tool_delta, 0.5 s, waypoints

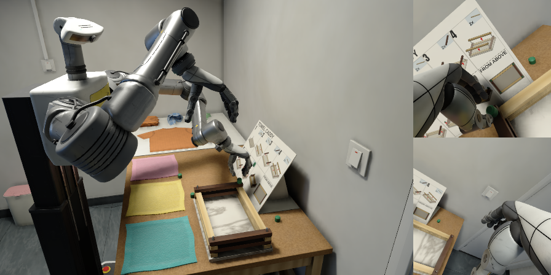R 3 256 751, 0 100 0, 100 0 4, 104, tips 9 -10 133, 25 112 135, 7 113 135, -11 113 131. L 128 640 1098, 0 100 0, -99 0 -13, 29, tips 15 -28 134, 25 -73 135, 7 -73 135, -11 -75 132. Base. Camera 771, -1 39 92, 100 2 0

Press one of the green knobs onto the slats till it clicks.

R500500500 L501500502500500500502t500501500i500499500m500499500r500500500
